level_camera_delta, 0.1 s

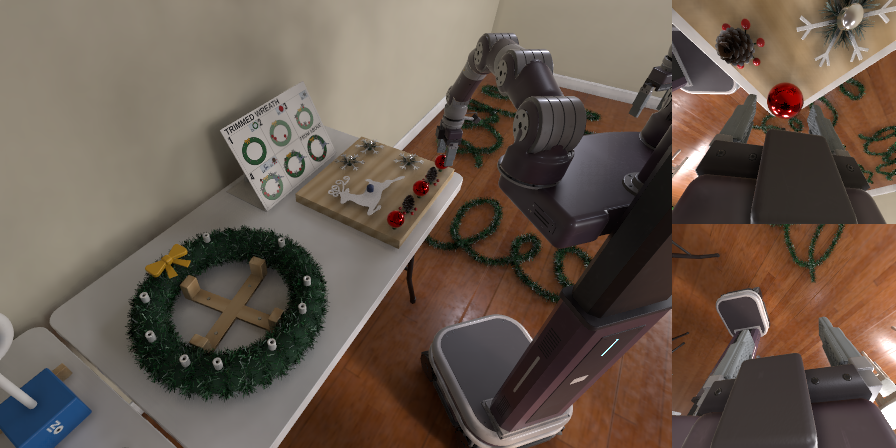R 949 587 1106, 0 100 0, 96 0 27, 94. L 389 810 1184, 0 100 -1, -10 1 99, 75. Base. Camera 1652, 0 70 72, 100 0 0

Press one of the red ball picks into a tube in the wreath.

R500500499500500500500 L500533501501500500500 B500500500
